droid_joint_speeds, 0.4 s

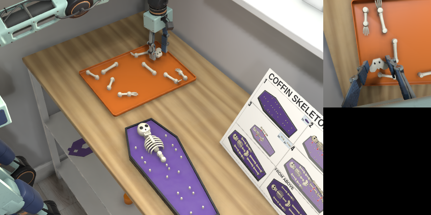R joints 4 77 24 38 -25 68 -89, 727 38 856, 2 0 -100, -98 -18 -2, 52. Torso joints 410. Base. Camera -65 -1081 1930, 41 57 -71, 81 -58 1

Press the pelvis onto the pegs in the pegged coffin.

[0.54, -0.56, 0.04, 1.08, -0.05, -0.45, 0.05, 0.72, -0.003, 0.000, 0.000, 0.000]
